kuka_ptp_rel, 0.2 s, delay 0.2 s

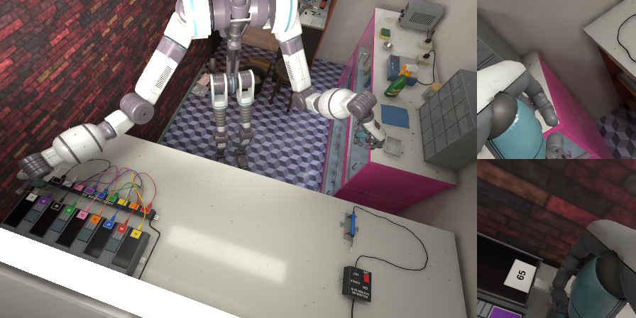R joints 45 37 45 47 -39 -80 73, 463 -1006 56, 8 -6 -99, -60 -80 0, 0, tips 24 48 135, 28 66 137, 9 54 93. L joints 30 18 9 111 -15 -111 39, 621 483 200, 0 1 -100, -50 -87 -1, 3, tips 24 -41 133, 27 -75 135, 9 -55 93. Torso joints 568. Base. Camera 1074 -268 1102, -48 15 -86, 22 97 5

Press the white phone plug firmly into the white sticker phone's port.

R: PTP_REL {A1 0.73, A2 0.33, A3 -0.44, A4 -1.39, A5 -0.25, A6 0.47, A7 0.56}
R: SET_thumb({thumb_x 0.9, thumb_y 3.0, thumb_z -2.7})
R: SET_index({index_x 1.0, index_y -4.0, index_z -2.6})
R: SET_middle({middle_x 0.0, middle_y 0.8, middle_z -2.0})
L: PTP_REL {A1 0.04, A2 -0.02, A3 -0.07, A4 -0.09, A5 -0.05, A6 0.01, A7 0.03}
L: GRIP(2.6)
